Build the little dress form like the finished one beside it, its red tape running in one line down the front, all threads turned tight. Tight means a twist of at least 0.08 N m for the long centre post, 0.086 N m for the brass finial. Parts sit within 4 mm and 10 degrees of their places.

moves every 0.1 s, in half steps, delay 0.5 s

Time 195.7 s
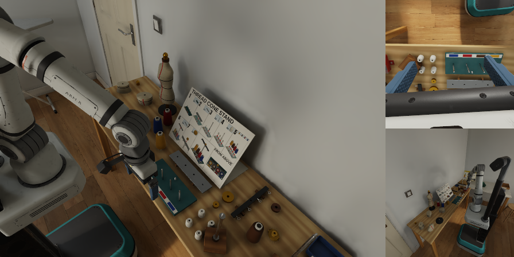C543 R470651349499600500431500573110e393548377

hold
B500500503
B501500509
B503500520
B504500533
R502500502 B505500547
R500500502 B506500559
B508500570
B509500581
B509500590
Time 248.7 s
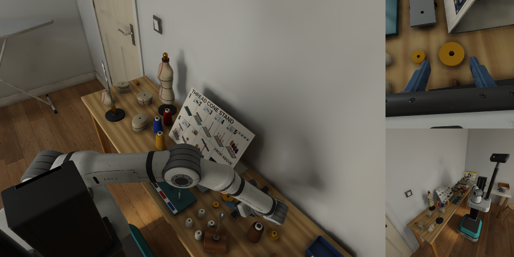C543 R554717376460571558583501555064e501623347

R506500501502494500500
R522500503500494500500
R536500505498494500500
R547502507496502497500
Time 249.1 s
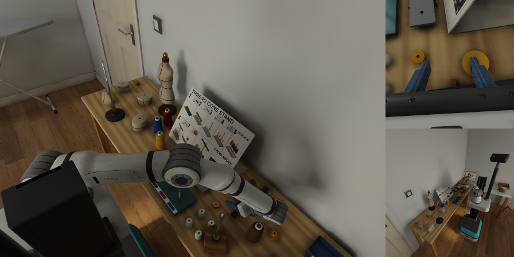C543 R554717376461571558583501555064e501623347

R549502509496510497500
R539500508500508500500
R523500505504504503500
hold
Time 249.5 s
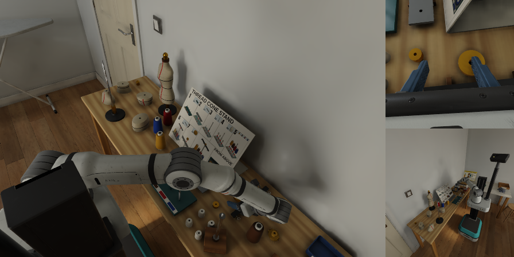C543 R559717377458571556581501559070e502630348

R502498500
hold
hold
R495512509
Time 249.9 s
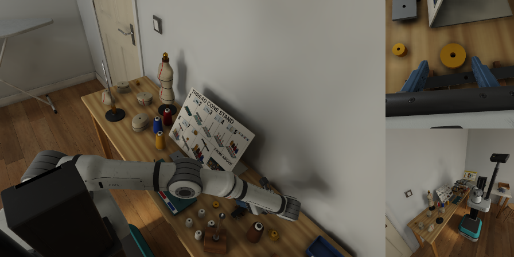C543 R567718378460571558583501555070e503642349

R487522520
R482530528
R482532530
R484528524
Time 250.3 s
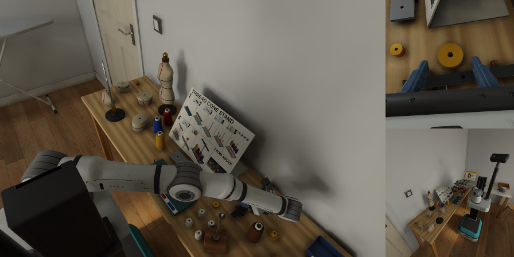C543 R567718378461571559584501555070e503643349

R489520517
R495508507
R497502504
hold
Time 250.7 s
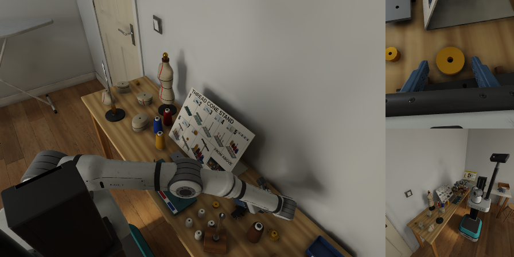C543 R564724383461571559584501555070e503641351

hold
R500500500
hold
R500500500500500500468
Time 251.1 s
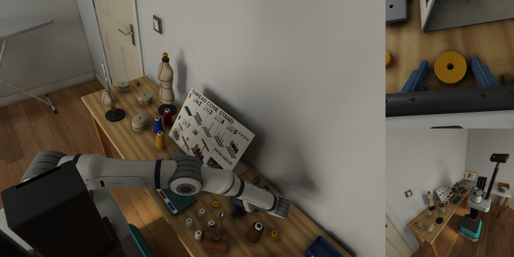C543 R562726386461571559584501555070e503641353

hold
hold
hold
hold
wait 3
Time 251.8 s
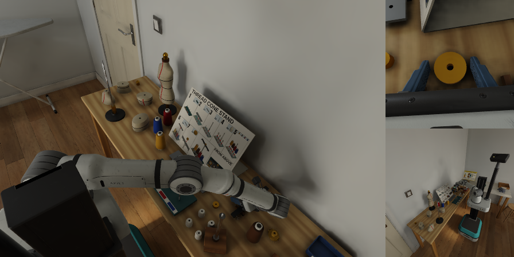C543 R562726386461571559584501555057e503641353

R500484500
R500466500
R495438503
R489418506
R478404515
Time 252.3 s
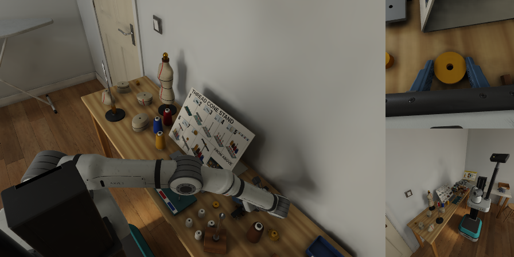C543 R562726386461571559584501555051e503641353

R464404525
R450408535500498500500
R442414540500496500500
R435422545500494500500
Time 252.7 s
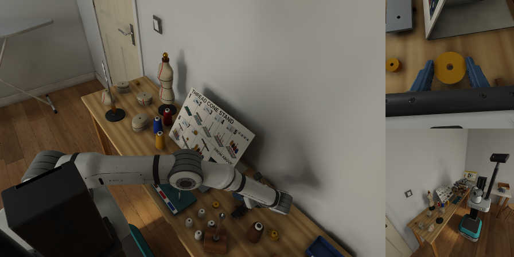C543 R562715386461571559584501555051e502629353

R430428548500494502500
R428434550500492502500
R424438551502490500500
R421444555502490500500
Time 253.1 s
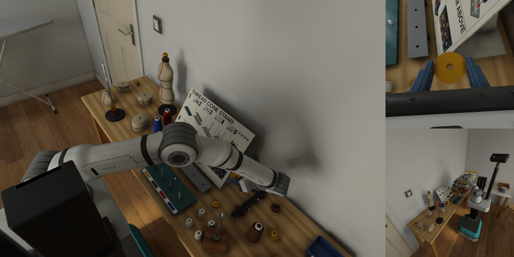C543 R552695393461571558583500556051e495605357

R421446555500488502500
R419450557500486502500
R419452557500486500500
R417454557500486500500
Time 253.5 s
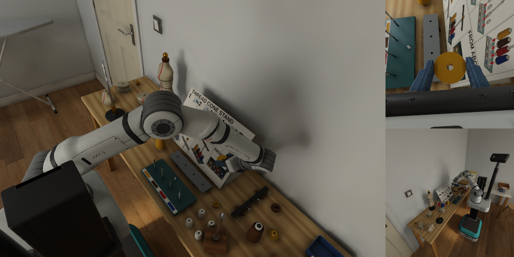C543 R536681404457571556580500560051e484587363

R417456559500484500500
R416460560502484502500
R416462560502484502500
R416464560500484500500
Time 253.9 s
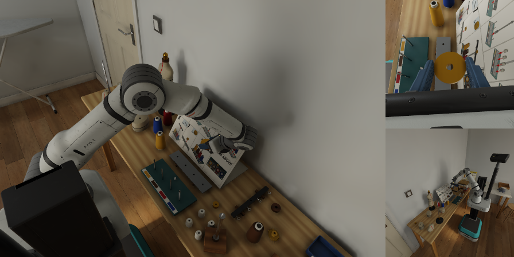C543 R519670416452571552574501567051e473574369

R416466560500482500500
R414466560502482502500
R416468560502484502500
R414470562500486500500
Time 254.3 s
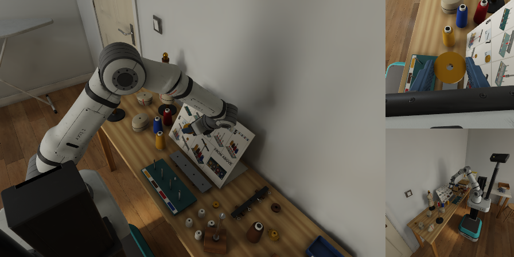C543 R500661429446571546565501576051e461565375

R414472562500486500500
R414472562500486500500
R416474562502488502500
R416474564502488502500
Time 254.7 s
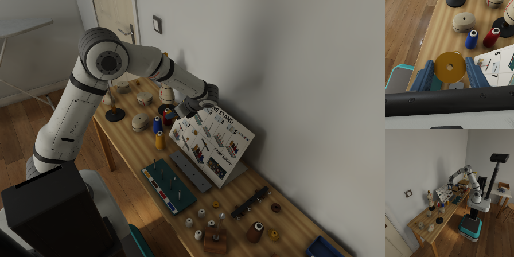C543 R482655442441571539555501583051e450560381

R416476562500490500500
R416476564500494500500
R416476564502496500500
R416478564
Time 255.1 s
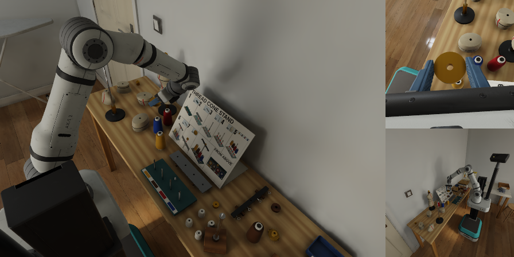C543 R463649456437571532547501588051e440557386

R415480566500502502500
R415480566500506502500
R417478569502512500500
R417478569502518500500
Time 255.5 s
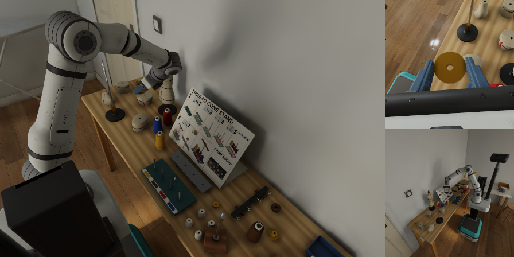C543 R445644470436571528541501591051e432556390

R419478567500524500500
R426480564500532500500
R433480559502538500500
R444482550502538502500
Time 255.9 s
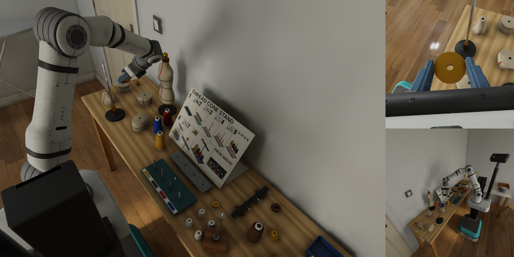C543 R426640484437571531545501589051e424555393

R455484542500538502500
R469488532500534500500
R479488521500528500500
R488492512500520500500
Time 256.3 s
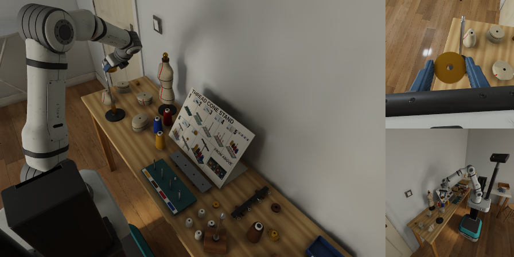C543 R409636498445571544563501578051e416553393

R495496507500512500500
R498498502502506500500
hold
hold
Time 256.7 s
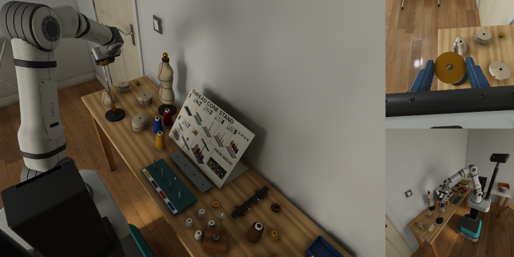C543 R402633506457571556580501560051e410551390

hold
R496498514
R492498529
R486500542
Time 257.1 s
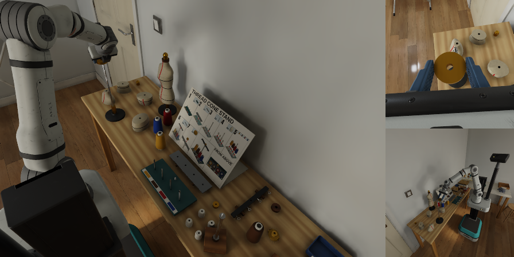C543 R401633506461571559583501555051e409551389

R483502544
R487508534500500500500
R493518523
R499526510
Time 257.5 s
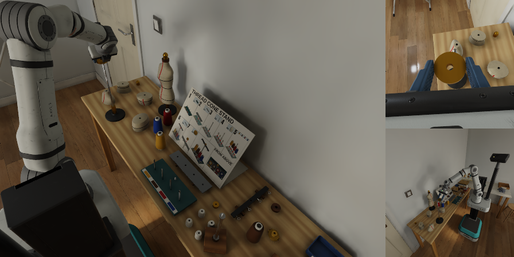C543 R400633509461571559583501555051e409552392

R500528502
R500526498
R500522498
R500512500
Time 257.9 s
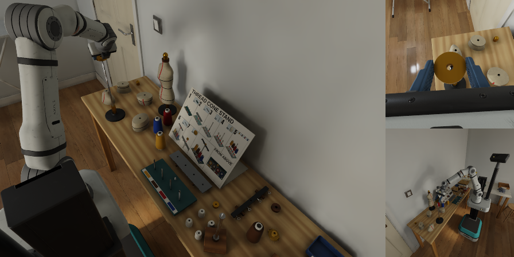C543 R397636517461571558583501555051e409555399

hold
hold
R500498498
R500500498
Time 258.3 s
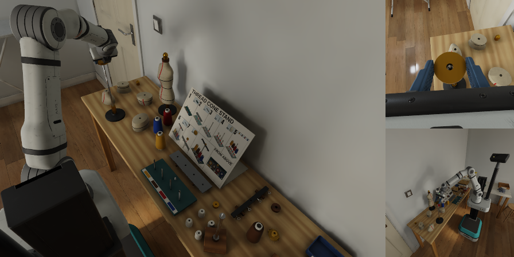C543 R397641517461571559583501555051e409556401

R500512498
R500530500
R500560500
R500584498
R500598498
R500604500
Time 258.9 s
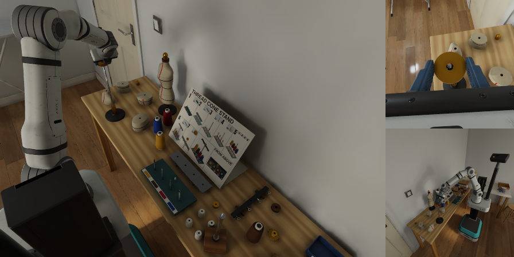C543 R397642517461571559583501555051e409557402

R500606500
R500606498
R500604498
R500604498
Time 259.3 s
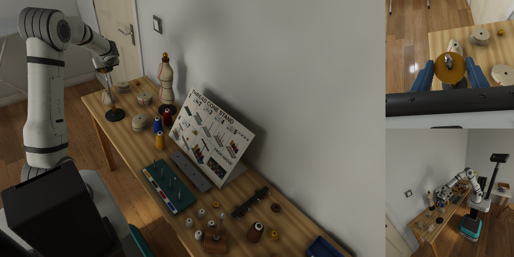C543 R397657517460571559583501555051e410561409

R500600498
R500590498
R500572498
R500554498
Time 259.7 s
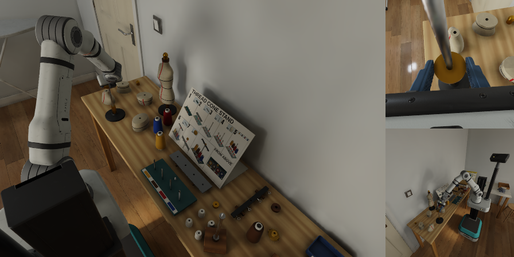C543 R397680517460571559583501555051e412571421

R500534498
R500520498
R500508498
hold
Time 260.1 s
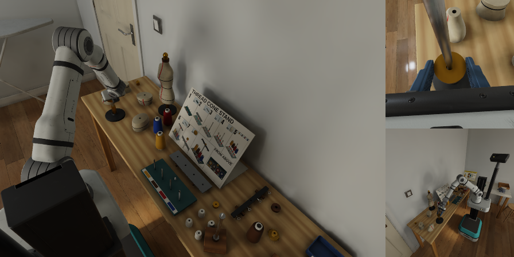C543 R397701517460571559583501555051e413583432

hold
R500500498498500500517
hold
hold
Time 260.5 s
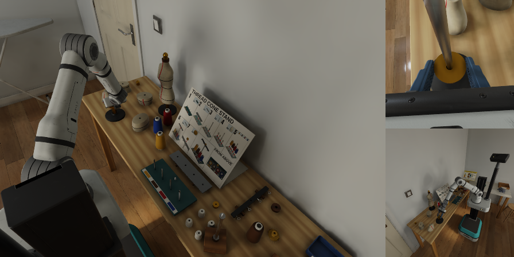C543 R397708517460570559583501555051e413587435

R500500500
hold
hold
R503494494
